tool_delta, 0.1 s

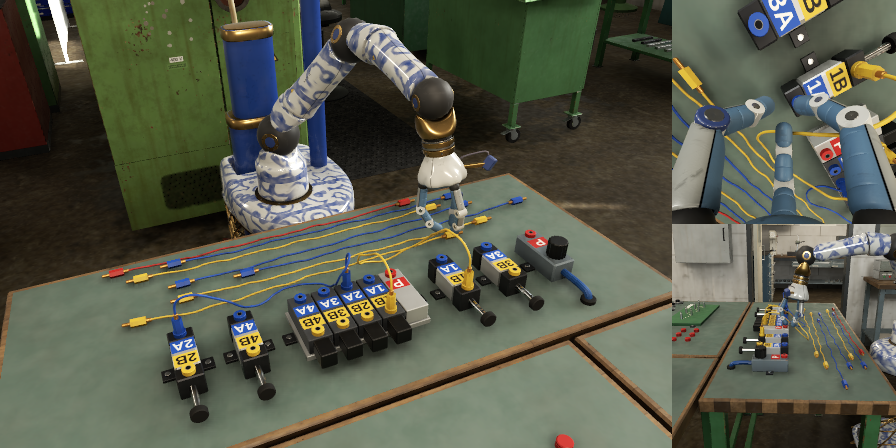R 201 591 932, 15 98 -16, -58 -4 -81, 22, tips 0 -19 147, 17 10 147, -17 9 146. Base. Camera 701, -2 53 85, 100 3 0

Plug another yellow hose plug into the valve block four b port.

R475483504519500515501t500500500i500501500m500501500 B500500500
